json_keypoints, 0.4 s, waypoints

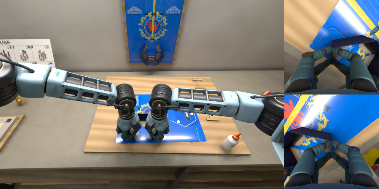R 399 -61 46, -5 -1 -100, -67 -75 4, 0, tips 19 -5 129, 19 6 130, -19 6 130, -19 -5 130. L 402 56 43, -6 0 -100, 64 -77 -4, 0, tips 19 7 127, 19 -5 127, -19 -6 128, -19 5 128. Base. Head 0 47. Camera 133 0 579, 68 0 -73, 0 -100 0
{"right": {"points": [405.0, -60.4, 166.3, 405.2, -53.5, 46.0, 391.9, -68.4, 46.8], "thumb": [18.7, -5.1, 129.0], "index": [18.6, 5.7, 129.8], "middle": [-18.6, 6.0, 130.2], "ring": [-18.6, -5.1, 129.8]}, "left": {"points": [409.1, 55.5, 163.1, 408.2, 47.9, 43.0, 395.4, 63.2, 43.8], "thumb": [18.6, 6.6, 127.0], "index": [18.6, -4.8, 127.0], "middle": [-18.6, -5.8, 127.9], "ring": [-18.6, 5.4, 127.8]}, "base": [0.0, 0.0, 0.000], "head": [0.000, 0.818]}

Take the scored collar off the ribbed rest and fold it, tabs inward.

{"right": {"points": [401.8, -75.0, 168.6, 404.2, -66.7, 48.5, 395.8, -84.8, 48.7], "thumb": [18.7, 15.3, 116.7], "index": [18.6, -25.9, 106.4], "middle": [-18.6, -26.4, 106.6], "ring": [-18.6, 26.9, 105.8]}, "left": {"points": [405.0, 68.6, 163.8, 407.2, 59.5, 43.8, 399.6, 77.9, 43.9], "thumb": [18.6, -7.5, 119.3], "index": [18.6, 19.8, 110.4], "middle": [-18.6, 20.6, 110.2], "ring": [-18.6, -21.5, 108.0]}, "base": [0.0, 0.1, 0.000], "head": [-0.001, 0.818]}
